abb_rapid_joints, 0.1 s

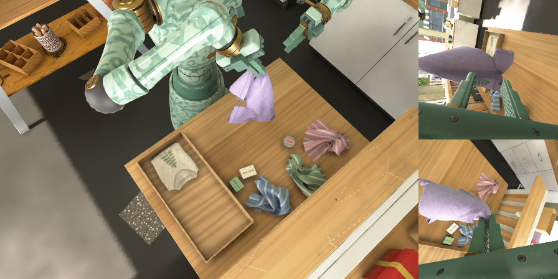R joints 109 45 -69 122 -115 89 -85, 458 -78 447, 42 49 -76, 48 59 65, 4. L joints 53 71 -45 125 -69 62 -162, 388 148 320, 1 -90 -44, 0 44 -90, 44. Torso joints 306. Base. Camera 699 -430 1011, -28 20 -94, 61 79 -1
T_ROB_R: MoveAbsJ [108.9,44.9,-68.9,121.8,-115.1,89.1,-85.2], vmax, fine, tool0;
T_ROB_R: g_MoveTo 4.4;
T_ROB_L: MoveAbsJ [53.3,70.6,-45.4,125.2,-69.3,62.1,-161.8], vmax, fine, tool0;
T_ROB_L: g_MoveTo 44.2;
Set_torso [306.2];
Set_base [0.0,0.0,0.0];

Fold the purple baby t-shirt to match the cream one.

T_ROB_R: MoveAbsJ [109.4,44.6,-69.3,122.0,-116.0,89.9,-83.3], vmax, fine, tool0;
T_ROB_R: g_MoveTo 1.0;
Set_base [0.2,0.1,0.0];
